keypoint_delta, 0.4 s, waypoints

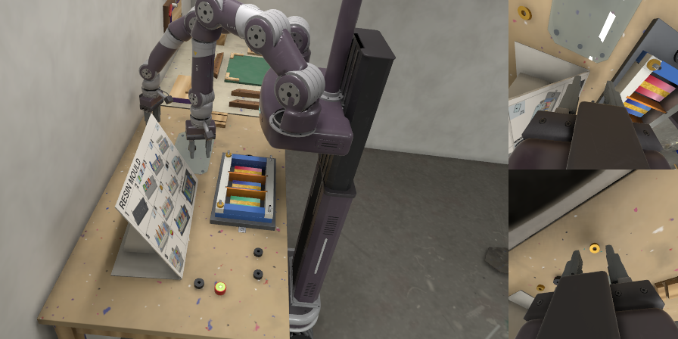R -316 867 1343, 0 100 0, 35 0 94, 44. L -101 811 1083, 0 100 0, 98 0 22, 44. Base. Camera 922, 7 62 78, 99 -11 0

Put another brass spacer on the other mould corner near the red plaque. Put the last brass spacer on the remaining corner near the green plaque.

R503498497499499500499499500 L503500496500499501500499501 B498500501
